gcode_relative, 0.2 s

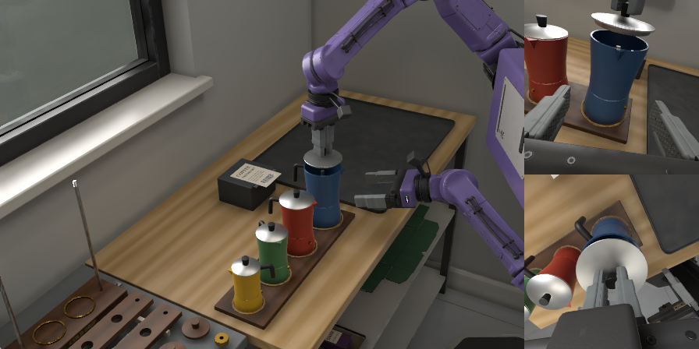R 523 -107 214, 0 0 -100, -77 -64 0, 14. L 422 -69 122, 91 -34 -23, -34 -94 0, 94. Camera 592 1180 940, 5 -85 -52, -100 -3 -5

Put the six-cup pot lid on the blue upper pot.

T1 G91 G1 X0.9 Y-0.3 Z-12.9 A0.0 B0.0 C0.0 S0.4
